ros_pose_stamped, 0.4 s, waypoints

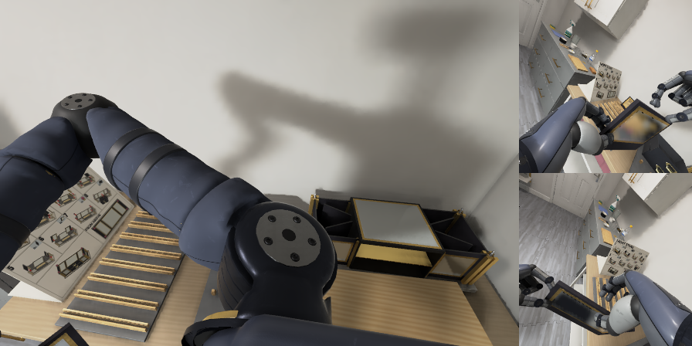R 450 -101 356, 0 0 -100, 87 -50 0, 28, tips 15 25 124, 24 68 126, 6 68 125, -10 41 65, -22 40 59. L 485 -12 257, -44 -86 -26, -90 44 5, 3, tips 15 -38 124, 24 -56 125, 7 -56 125, -10 -43 56, -22 -41 51. Base. Head -81 37. Camera 64 -86 767, 12 -79 -60, -99 -15 0
right_pose: {position: {x: 0.4502, y: -0.1007, z: 0.3558}, orientation: {x: -0.866, y: -0.500, z: -0.001, w: 0.002}}
right_gripper: {position: 0.0280}
right_thumb: {thumb_x: 0.0151, thumb_y: 0.0252, thumb_z: 0.1243}
right_index: {index_x: 0.0239, index_y: 0.0684, index_z: 0.1258}
right_middle: {middle_x: 0.0060, middle_y: 0.0681, middle_z: 0.1252}
right_ring: {ring_x: -0.0097, ring_y: 0.0409, ring_z: 0.0654}
right_little: {little_x: -0.0216, little_y: 0.0396, little_z: 0.0591}
left_pose: {position: {x: 0.4855, y: -0.0123, z: 0.2574}, orientation: {x: 0.434, y: -0.666, z: 0.303, w: 0.525}}
left_gripper: {position: 0.0034}
left_thumb: {thumb_x: 0.0152, thumb_y: -0.0377, thumb_z: 0.1242}
left_index: {index_x: 0.0241, index_y: -0.0563, index_z: 0.1253}
left_middle: {middle_x: 0.0069, middle_y: -0.0558, middle_z: 0.1253}
left_ring: {ring_x: -0.0104, ring_y: -0.0432, ring_z: 0.0557}
left_little: {little_x: -0.0220, little_y: -0.0415, little_z: 0.0512}
base: {forward: 0.0000, left: 0.0000, turn_left: 0.000}
head: {pan: -1.419, tilt: 0.648}

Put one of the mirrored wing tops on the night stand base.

right_pose: {position: {x: 0.4495, y: -0.1011, z: 0.3964}, orientation: {x: -0.866, y: -0.500, z: -0.001, w: 0.001}}
right_gripper: {position: 0.0282}
right_thumb: {thumb_x: 0.0152, thumb_y: 0.0253, thumb_z: 0.1243}
right_index: {index_x: 0.0235, index_y: 0.0678, index_z: 0.1258}
right_middle: {middle_x: 0.0060, middle_y: 0.0680, middle_z: 0.1252}
right_ring: {ring_x: -0.0097, ring_y: 0.0399, ring_z: 0.0658}
right_little: {little_x: -0.0217, little_y: 0.0396, little_z: 0.0589}
left_pose: {position: {x: 0.4850, y: -0.0125, z: 0.2577}, orientation: {x: 0.434, y: -0.666, z: 0.304, w: 0.525}}
left_gripper: {position: 0.0000}
left_thumb: {thumb_x: 0.0161, thumb_y: -0.0493, thumb_z: 0.1201}
left_index: {index_x: 0.0222, index_y: -0.0515, index_z: 0.1238}
left_middle: {middle_x: 0.0062, middle_y: -0.0501, middle_z: 0.1228}
left_ring: {ring_x: -0.0106, ring_y: -0.0436, ring_z: 0.0554}
left_little: {little_x: -0.0214, little_y: -0.0410, little_z: 0.0516}
